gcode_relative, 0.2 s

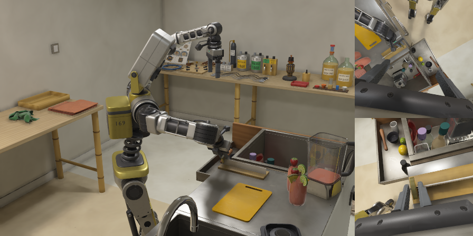R 429 -119 61, 40 41 -82, 72 -70 1, 20. L 403 -24 467, 0 0 -100, 0 100 0, 110. Base. Camera -178 -1889 956, 19 92 -35, 98 -21 -2

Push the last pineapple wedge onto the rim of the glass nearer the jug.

T1 G91 G1 X-0.1 Y0.0 Z-0.4 A0.0 B0.0 C0.0 S16.2
